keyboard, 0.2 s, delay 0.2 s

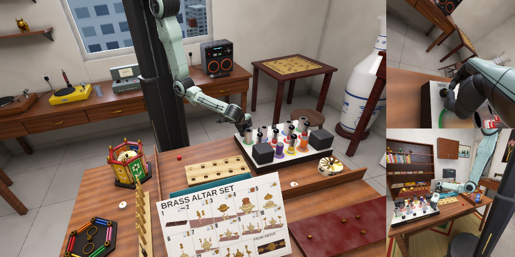R 223 737 990, 23 97 1, 38 -10 92, 0, tips 22 45 128, 25 66 131, 8 53 80, -13 50 71. Base. Camera 818, -6 56 82, 99 10 0

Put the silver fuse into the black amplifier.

> a1 s1
